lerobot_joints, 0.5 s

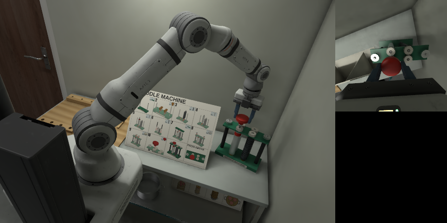R joints 45 42 81 0 57 -30, 507 -440 242, 0 0 -100, -25 -97 0, 54. Torso joints 597. Base. Camera -367 -355 814, 78 24 -57, 33 -94 6
{"j1.pos": 44.5, "j2.pos": 42.5, "j3.pos": 80.8, "j4.pos": 0.0, "j5.pos": 56.9, "j6.pos": -30.2, "grip.pos": 49, "t1.pos": 596.8, "forward.pos": 0.0, "left.pos": 0.0, "turn_left.pos": 0.0}

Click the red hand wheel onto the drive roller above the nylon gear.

{"j1.pos": 44.8, "j2.pos": 42.8, "j3.pos": 81.8, "j4.pos": 0.0, "j5.pos": 55.5, "j6.pos": -30.5, "grip.pos": 40, "t1.pos": 596.8, "forward.pos": 0.0, "left.pos": 0.0, "turn_left.pos": 0.0}
